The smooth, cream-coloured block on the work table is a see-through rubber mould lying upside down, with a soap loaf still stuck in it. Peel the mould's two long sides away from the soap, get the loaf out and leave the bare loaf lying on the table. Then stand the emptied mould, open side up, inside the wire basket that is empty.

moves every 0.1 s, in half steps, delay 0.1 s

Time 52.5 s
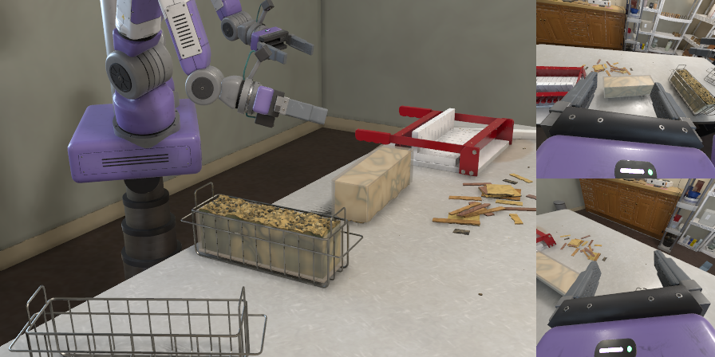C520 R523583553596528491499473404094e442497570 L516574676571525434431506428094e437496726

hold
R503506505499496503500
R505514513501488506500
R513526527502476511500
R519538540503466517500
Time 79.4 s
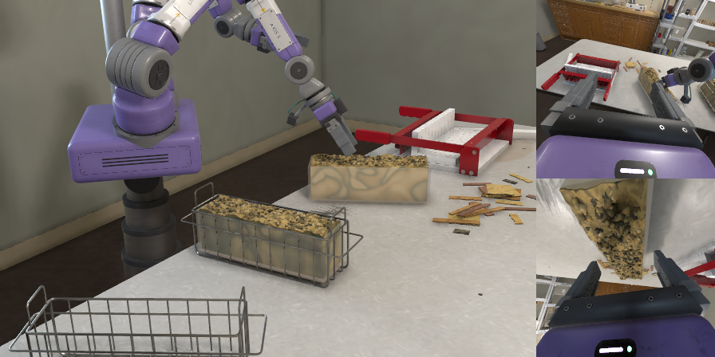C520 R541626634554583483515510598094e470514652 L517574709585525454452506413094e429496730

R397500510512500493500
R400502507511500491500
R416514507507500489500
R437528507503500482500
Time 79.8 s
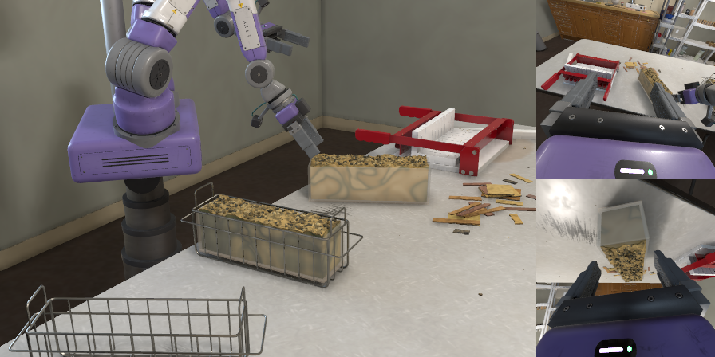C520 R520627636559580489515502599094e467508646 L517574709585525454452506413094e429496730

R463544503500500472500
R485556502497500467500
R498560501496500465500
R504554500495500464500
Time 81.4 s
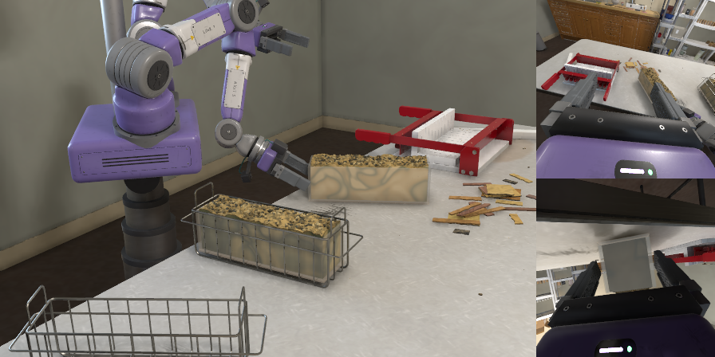C520 R521646636586550487515500599094e476546669 L517574709585525454452506413094e429496730

R520500498
R511500498
hold
hold
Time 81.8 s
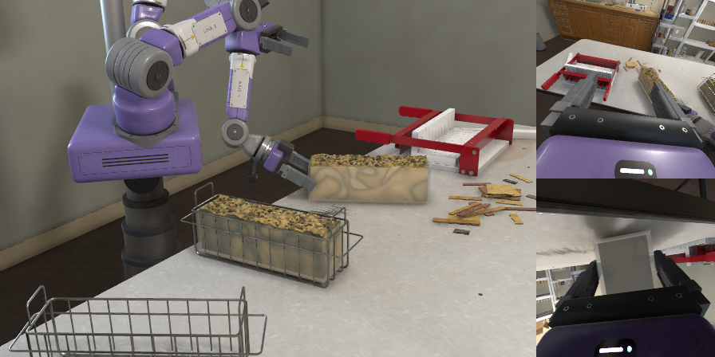C520 R524646635586550487515500599094e477546668 L517574709585525454452506413094e429496730

R503500498500500500460
R503500498500500500490
R503500498500500500490
R503500498500500500490
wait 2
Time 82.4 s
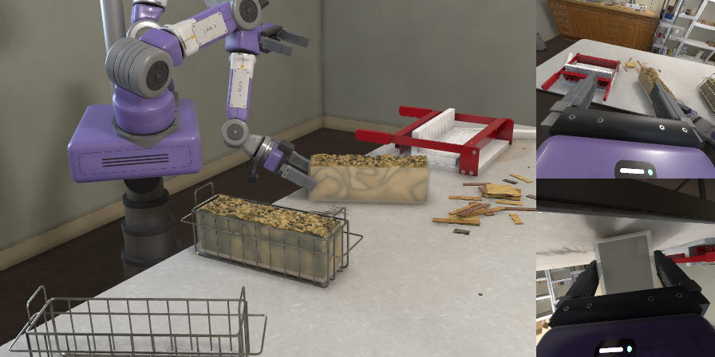C520 R524646635586550488514500599093e477546668 L517574709585525454452506413094e429496730

hold
R504500500500502500490
R505500497500500500490
R505500497498500501490
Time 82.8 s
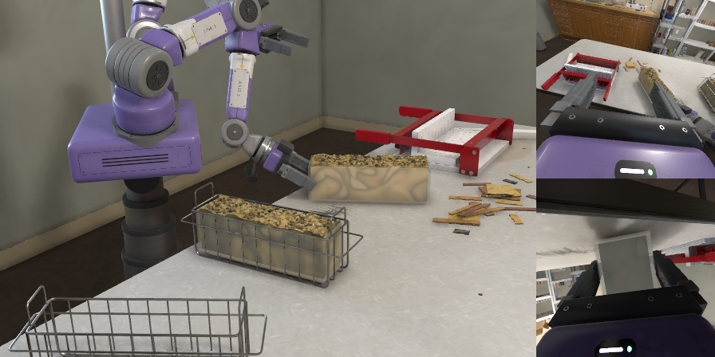C520 R523646635586550487515500599090e477546668 L517574709585525454452506413094e429496730

R505500497498500501490
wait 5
R506488499499500503500
R506476499500500507500
R508456498502500511500
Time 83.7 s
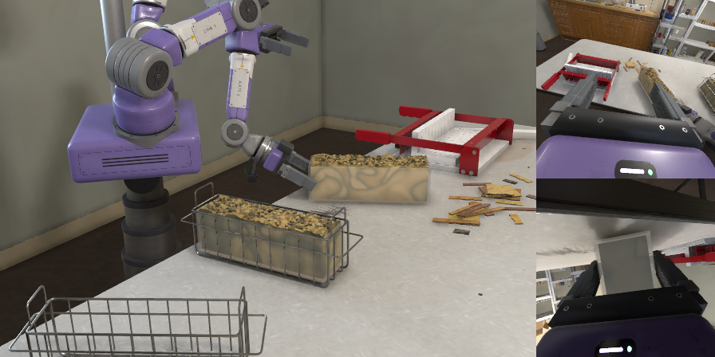C520 R523645635585551487515500599090e477542666 L517575709585525454452506413094e429496730

R512440497501500513500
R522422499501502513500
R530404496500502512500
R539396496502502511500
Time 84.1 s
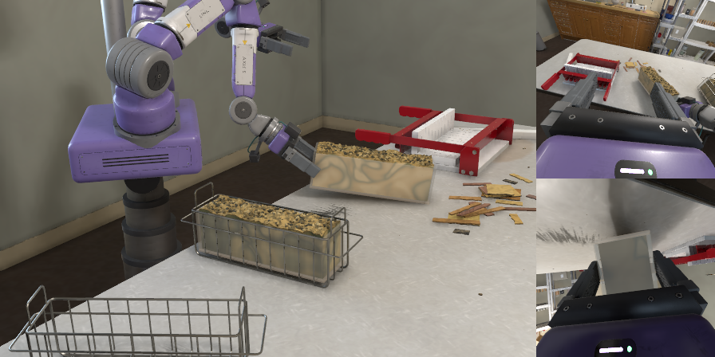C520 R527633635576564489515500599090e473518653 L518574709585525454452506413094e429496730

R544400493500500512500
R554414494501500513500
R560410492501502513500
R569412492500502516500
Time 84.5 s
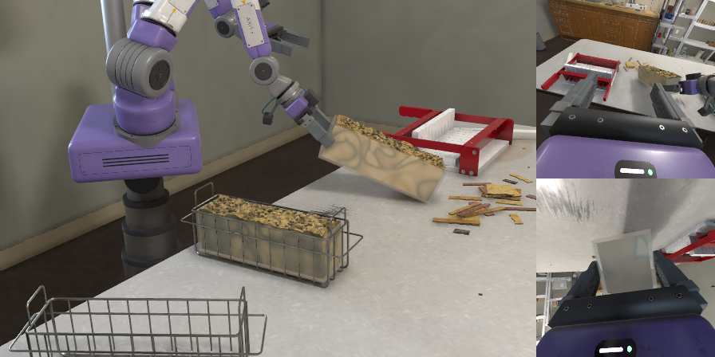C520 R536615633564576491515500599090e464502640 L517574709585525454452506413094e429496730

R576416491500502516500
R576424491500502516500
R576432491501500518500
R577440490501500518500
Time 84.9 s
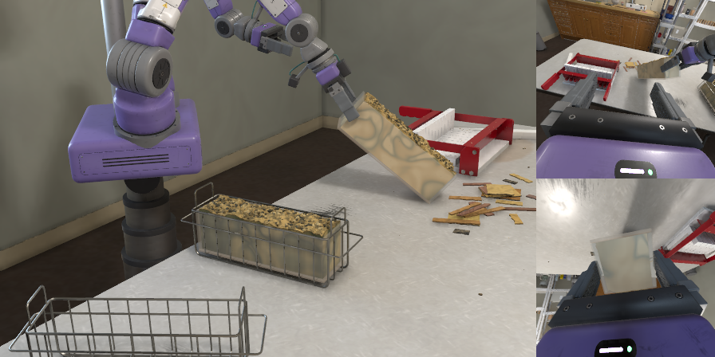C520 R551600631549587493515500599091e464504642 L518575709585525454452506413094e429496730

R576444491501500518500
R571446491500500516500
R565444492500500516500
R553440495502502515500
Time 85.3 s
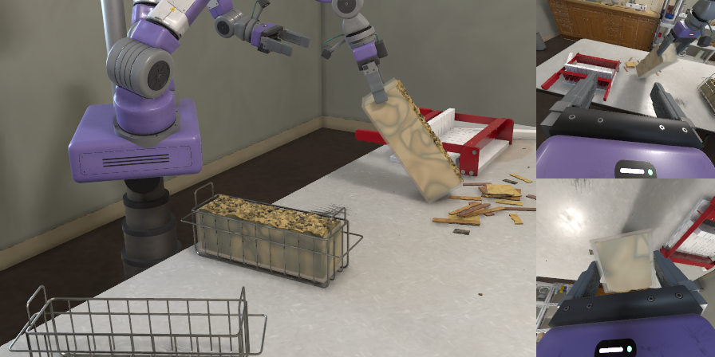C520 R566591629530595496515500599091e479513639 L518575709585525454452506413094e429496730

R540440497502504515500
R528444500500514512500
R516446504502526508500
R500458512506542506500
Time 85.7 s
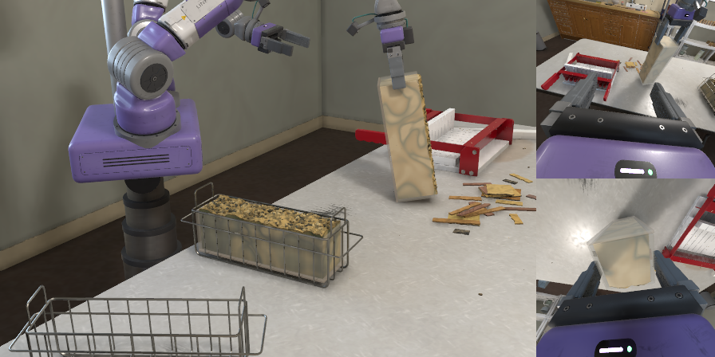C520 R573583628513599495523502597090e491525633 L518575709585525454452506413094e429496730

R489470513505556501500
R481480511504562502500
R478478510503562505500
R481480507505562504500
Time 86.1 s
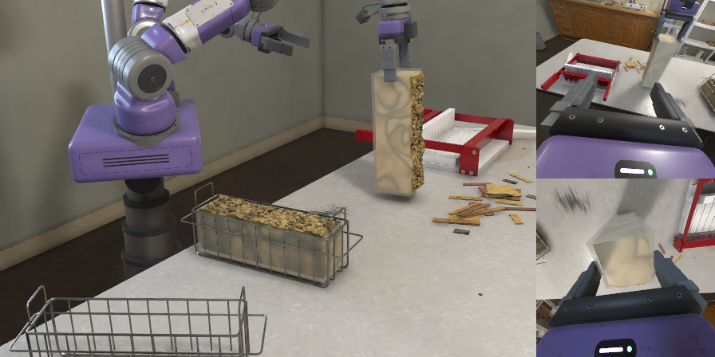C520 R571581630506600495561501580090e492527633 L518575709585525454452506413094e429496730

R483484507504562502500
R486484508505562501500
R486484508505562501500
R490484506505562501500
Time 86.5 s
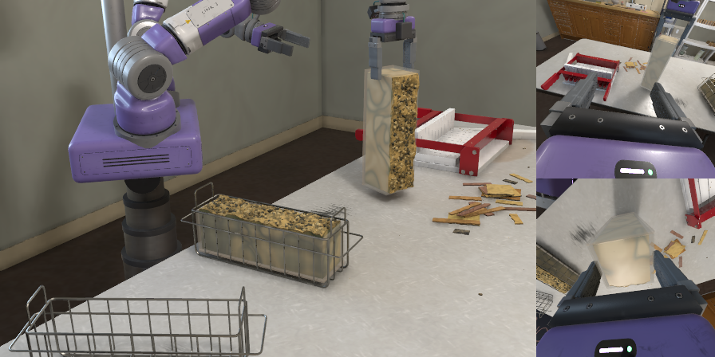C520 R568581631501600498590500544090e492528633 L518575709585525454452506413094e429496730

R495484503505562501500
R502484503507562500500
R509484504511564498500
R515484505511562496500e509512492
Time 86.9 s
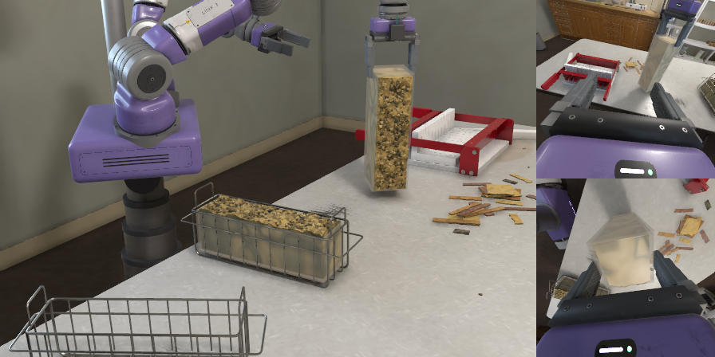C520 R568581632499600502600501498090e494529631 L518575709585525454452506413094e429496730

R521484504511562496500e508514493
R525484506513562495500e506510490
R527484507514562492500e503502489
R532484507515560489500e499500491
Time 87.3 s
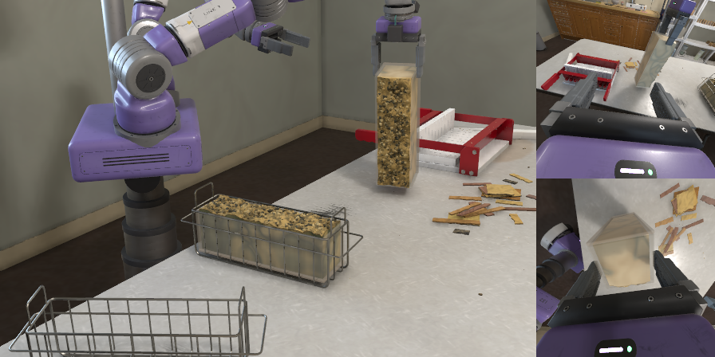C520 R574581633506599510588500452090e496532631 L518575709585525454452506413094e429496731

R536482507515560486500e498496497
R543482507515560482500e497496502
R544484509514558480500e496496509
R536488507514548480500e490490518
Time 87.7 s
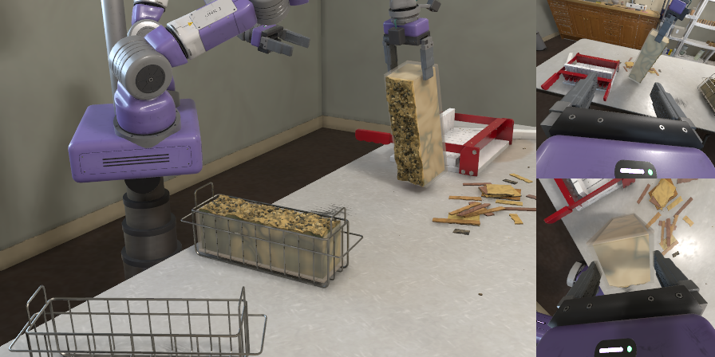C520 R582582634519597512558499419091e496534631 L518575709585525454452506413094e429496730

R523496503512536481500e481480527
R502506499510518482500e470466536
R482508492508506482500
R453504483508500482500
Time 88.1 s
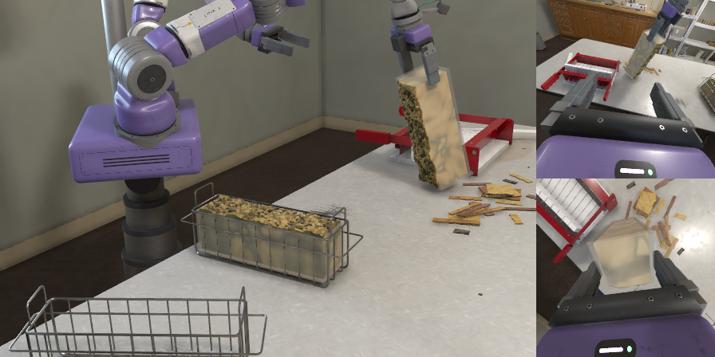C520 R586586634531594513538500408090e492530638 L518575709585525454452506413094e429496730

R431496473508498479500
R416502468508500482500
R412508464505500485500
R412522464505498485500
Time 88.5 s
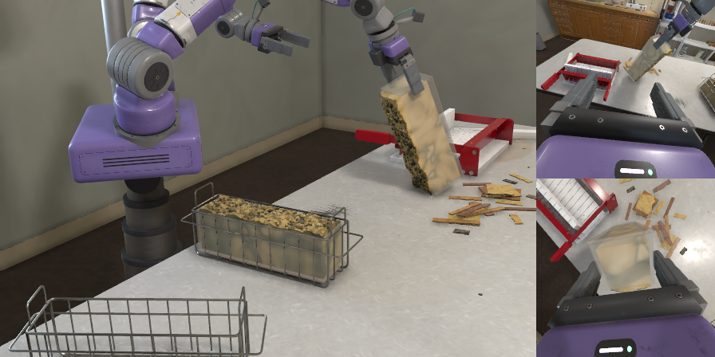C520 R573589629545587518538500407090e477512640 L518575709585525454451506413094e429496730

R408534461505496488500
R406542462506496490500
R410548465506498490500e477462430
R417556470504496491500e499490459
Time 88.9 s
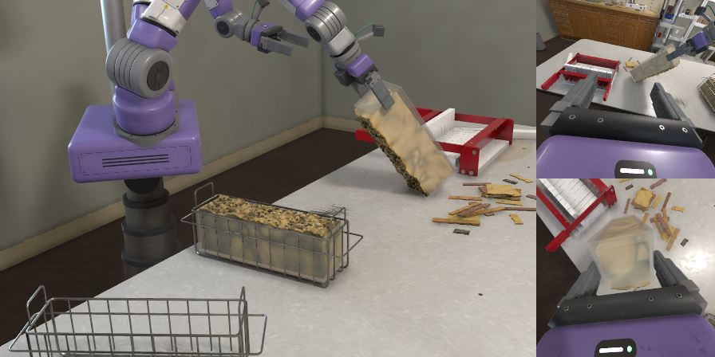C520 R555596622556579523538500407090e468500626 L518575709585525454451506413094e429496730

R424564473504498491500e519514501
R428572475506498490500e541538522
R431576478506498490500e560554523
R441580479505498488500e575574517
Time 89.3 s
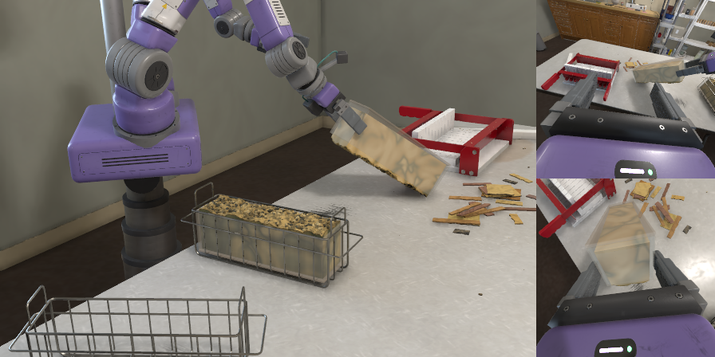C520 R540609615565571527538500408090e476506629 L517574709585525454452506413094e429495731

R447582480505498488500e586592501
R453586483505498488500e587608491
R460586487505498488500
R468578489504498491500
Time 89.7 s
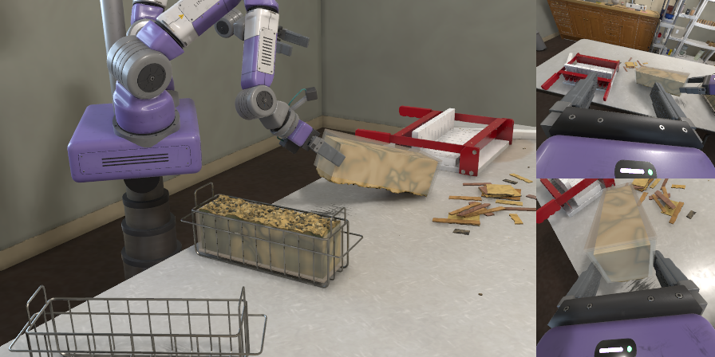C520 R529627610574561530538500408090e495528626 L517575709585525454452506413094e429496731

R474564492503500494500
R484554496502498496500
R489546497501500497500e520560491
R492532498502500499500e512544500
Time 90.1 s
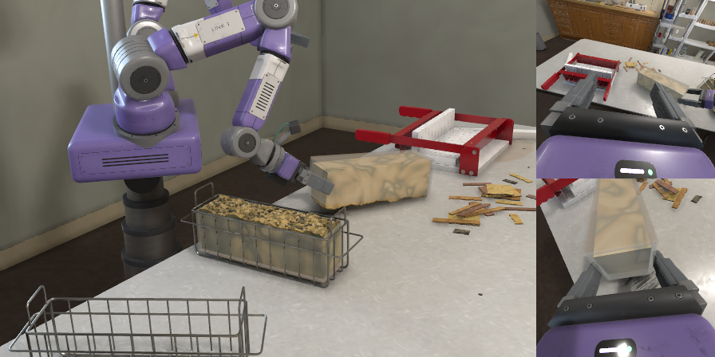C520 R524640609578554532538500408090e503547621 L517574709585525454452506413094e429496731

R494520497e504526500
R495512499498500501500e502514496
R495508499e500504500
hold
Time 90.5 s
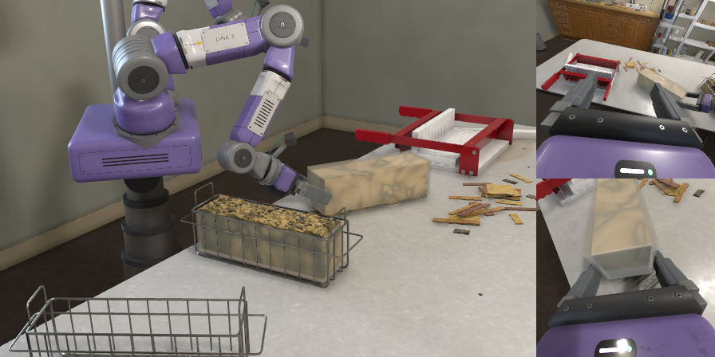C520 R524644609580551532538500407090e504552620 L517574709585525454452506413094e429496730

hold
R500498500500500500500
hold
hold
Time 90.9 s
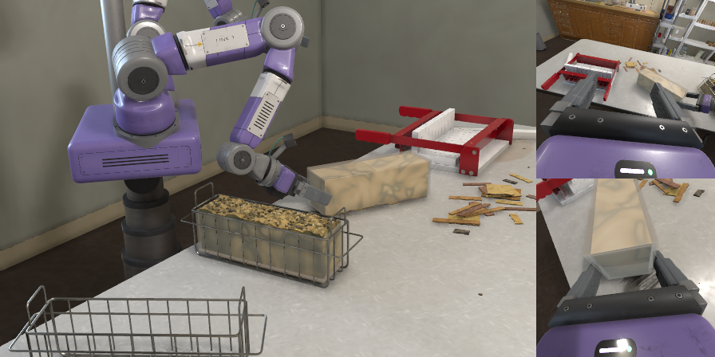C520 R524644608580551533538500407090e504552620 L517574709585525454452506413094e429496730

hold
hold
R500500500500500500510
hold
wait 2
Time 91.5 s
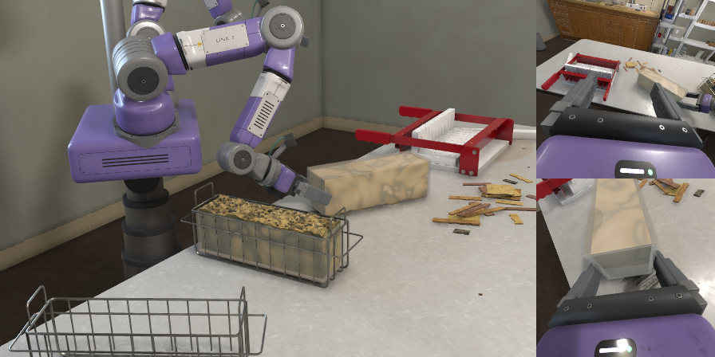C520 R524644609580551533538500407094e504552620 L517574709585525454452506413094e429496730

hold
hold
R495496499499500503500 L503502494504504500500
R488488495497500506500 L508508482513508499500
R488474495492500518500 L513514467523512500500
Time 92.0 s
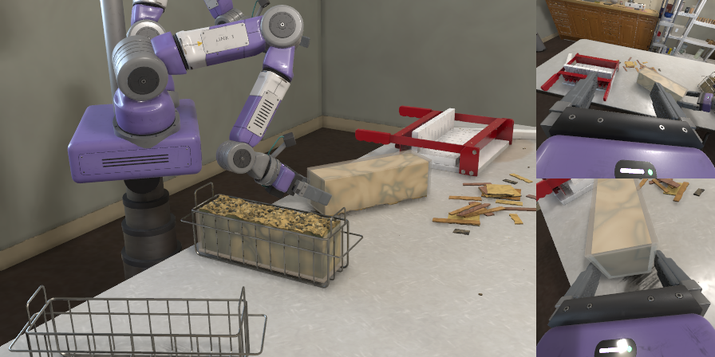C520 R522643608578553532538500407094e504550621 L518575708584527453449510414094e430496730

R489458497484498540500e449376551 L518520455532518500500
R489444497478498554500e415344573 L521524448538522498500
R495428496487500540500e411360543 L524530437547526498500
R505418493502502520500e426388492 L528536426556530497500
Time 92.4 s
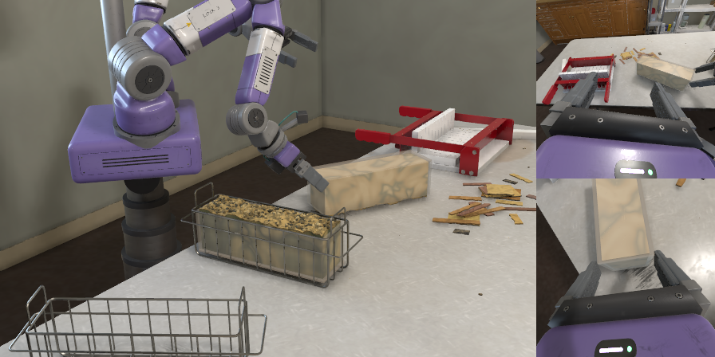C520 R521631608559577526539501408094e490522631 L523581697577540450437533429094e435496728

R519432484524504509500e461426437 L531538419559534498500
R529448478543504507500e491462401 L532538421559534498500
R536458474550504510500e504486396 L533536425561532497500
R535460473553502515500e509502409 L532536424561532497500
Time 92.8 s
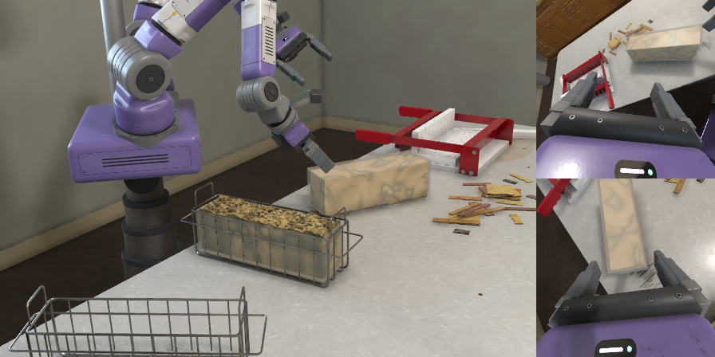C520 R526619604555571544535528411094e485512614 L530589680566560454425558467094e444496720

R535458473552502518500e515514422 L532536424559534498500
R534460471553502520500e518526432 L534536427560534500500
R535460473553502520500e520534435 L535534429561532497500
R534458471553502520500e520540440 L533534430561532497500
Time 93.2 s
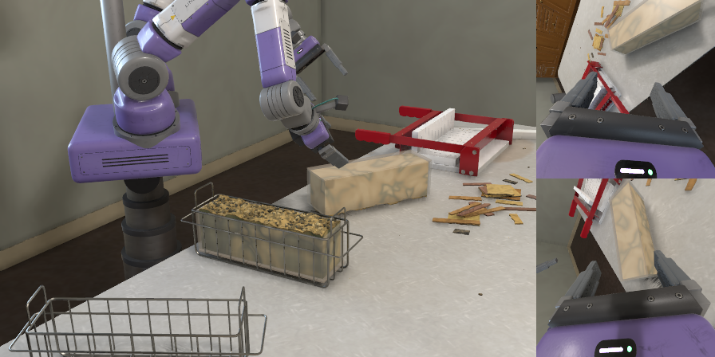C520 R533610598547557568527564428094e488517598 L537597664557576470423563514094e455498701

R536456470552502518500e519544442 L534530427558532496500
R536458470552502518500e519550442 L536532430559532498500
R537456472553502520500e513550439 L537530429561534497500
R537456469553502520500e502546432 L537530429561534497500
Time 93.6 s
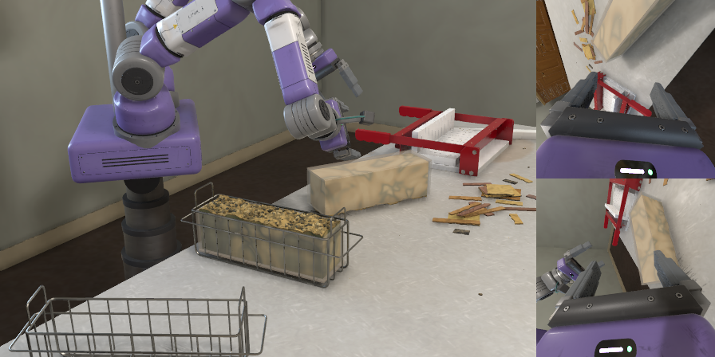C520 R541601591541533585515589458094e492527586 L544603649553584492434548557094e464505682

R536456467551504519500e493544425 L536530428558532496500
R535456465550504517500e487542426 L536530430558532496500
R529462471543502514500e488538440 L535530433555532495500
R522472478532502511500e490530455 L533532434551528496500
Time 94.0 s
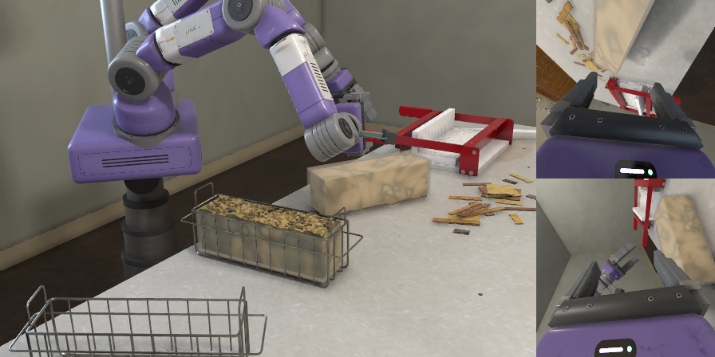C520 R548592584539506592503600492094e490536571 L552610634556582514452518586094e471519664

R512486488517502506500e493516476 L527540447537520497500
L517550458524514498500
R501498502 L512554472511506498500
L507554477
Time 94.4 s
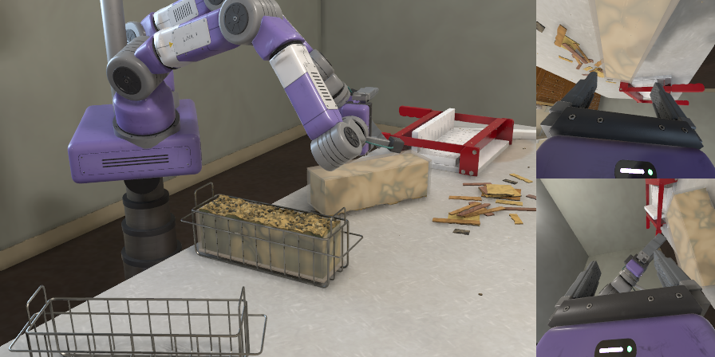C520 R550590583540500592500600500094e489538568 L556620624559577524462500593094e474535652

R500500500 L505542485500500500500
L501530490
L501514497
hold
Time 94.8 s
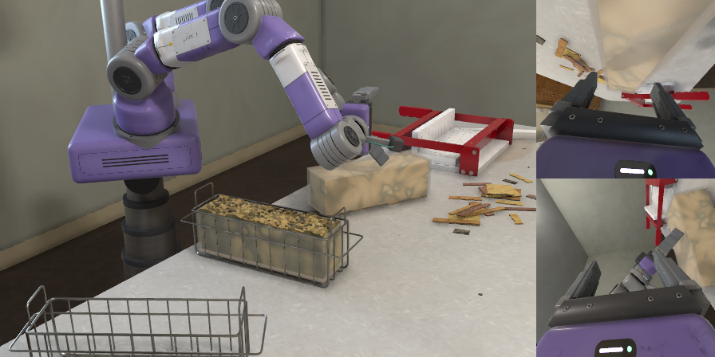C520 R550590583540500592500600499094e489538568 L557627622559577525462499593094e475541650

hold
L500500500
hold
L503508501
L505516504499500498500
L505524504
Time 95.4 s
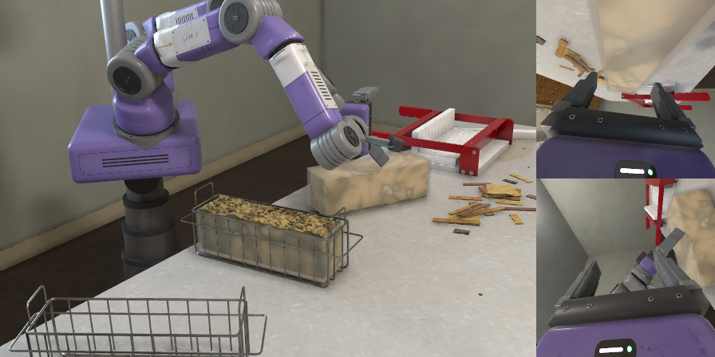C520 R550590583540501592500600499094e489538568 L557628622559577524462500593094e476542650

L501526502
L500524500
L500520500
L500512500
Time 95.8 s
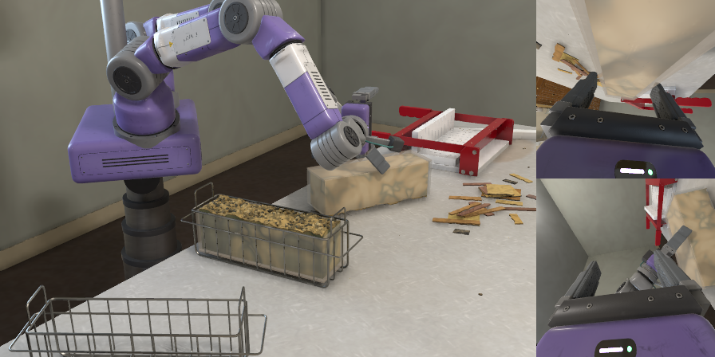C520 R550590583540501592500600499094e489538568 L557633622560577524462500592094e476546649

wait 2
L500500500500500500460
L500500500500500500460
L500500500500500500460
hold
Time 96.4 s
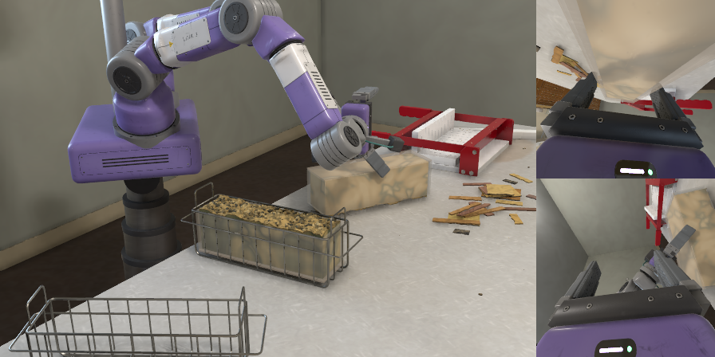C520 R550590583540501592500600499094e489538568 L558634623560577524462500593091e476546649

L499500498500500500490
L499500498500500500490
L499500498500500500490
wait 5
L500496500
L500490500
L500480500
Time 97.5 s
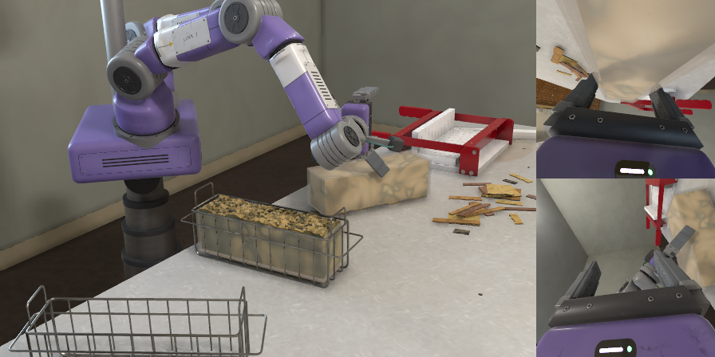C520 R550590583540501592500600499094e489538568 L557634623560577524462500593090e476546649

L500470500
L500454500e492470502
L499440498e489462504
L499426498e488454512
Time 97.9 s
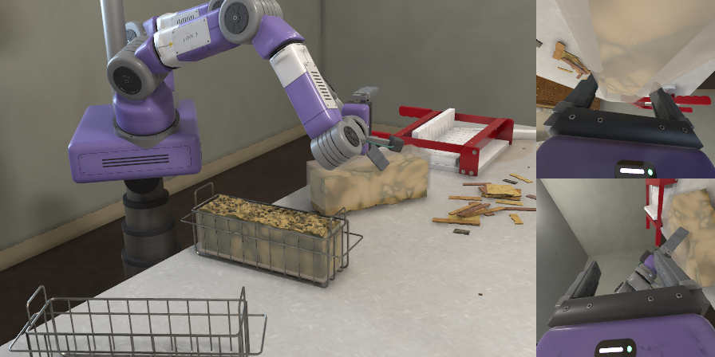C520 R550590583540501592500600499094e489538568 L557627622559577524462500593090e475540650

L498424501e490456515
L500420500e489456516
L498422501499500498500
L495434503491500496500
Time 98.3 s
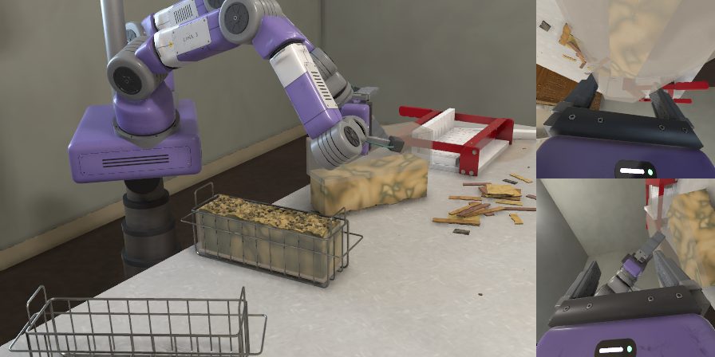C520 R550590583540501592500600499094e489538568 L557611623559577524462500593090e473530654

L490448511482502492500
L485466518468502489500
L478480522457502486500
L478490522463502489500e462446518
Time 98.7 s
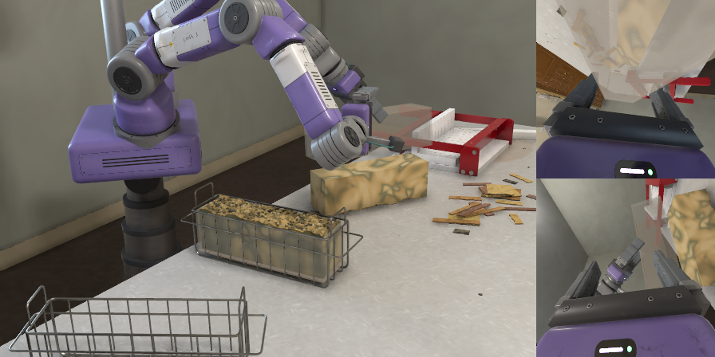C520 R550590583540500592500600500094e489538568 L555602625565575509464520591090e467516662

L483492515475502494500e468466500
L489492509480500493500e471478489
L492492510482500492500e470482485
L488494512482500492500e475484489
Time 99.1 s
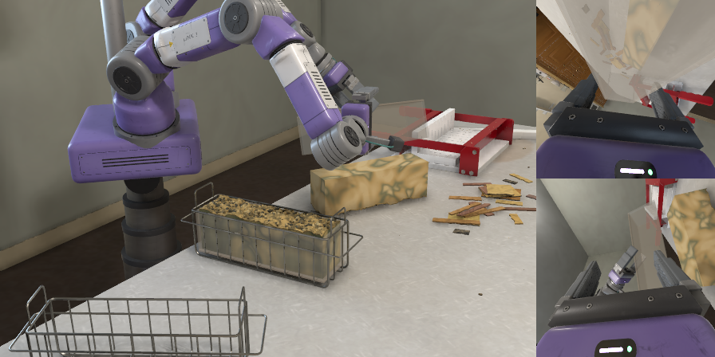C520 R550590583540500592500600499094e489538568 L552601628570571494467540586090e460510660

L484498516481500495500e498482529
L482500517477500497500e526484575
L489492516475502494500e537488599
L488488512474502492500e536496597
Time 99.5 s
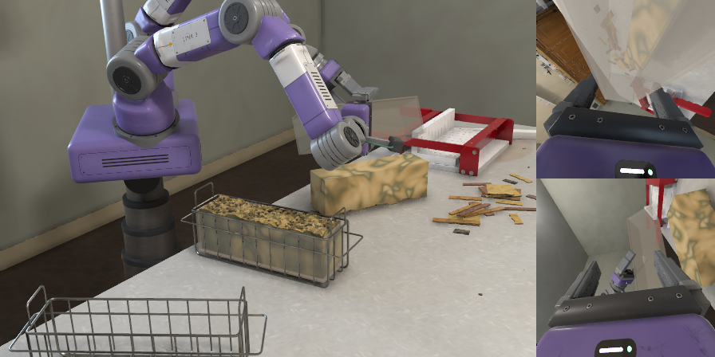C520 R550590583540501592500600499094e489538568 L549600631572567483470553579090e464507673

R499500505 L485488514468502489500e537504606
R495500515 L477486520459504485500
R492500535e490480499 L475482529450504483500
R486498555e489470504 L472480531449504484500
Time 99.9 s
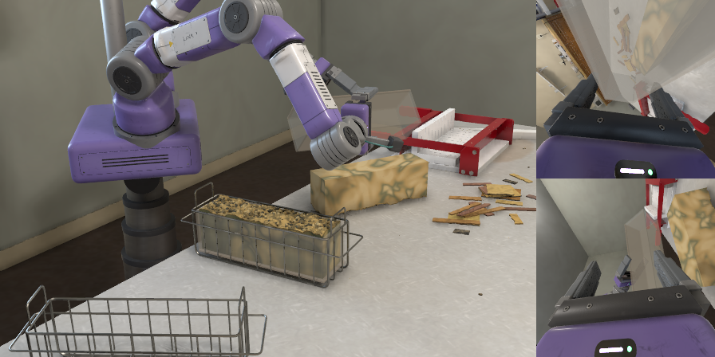C520 R549590585540500592500600500094e489536569 L545598635578553466477574563090e471510697

R480498565 L471480529449504484500
R479500575 L471480529448504482500
R479500579 L470482532448504482500
R479500582 L470482532449504484500
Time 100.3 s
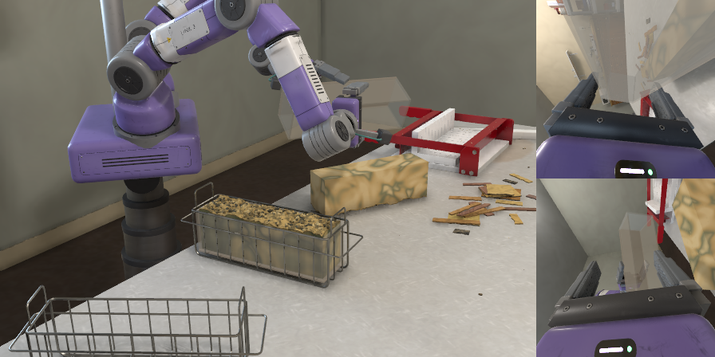C520 R546590600540500591500600500094e487528573 L539594641581526448489594531090e476521718

R480500577 L472482528454504485500
R480500569 L479486524465504488500
R483500558 L487492514477502493500
R489498541 L494496506
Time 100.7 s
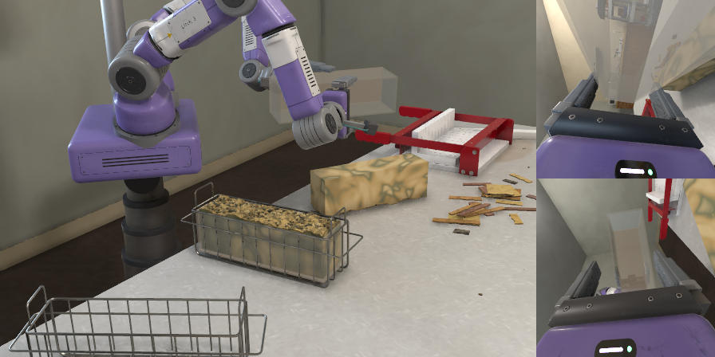C520 R541590616540500592500600500094e487523578 L534591647581502442499600503090e478532728

R493500523
hold
L500498500499500498500
hold
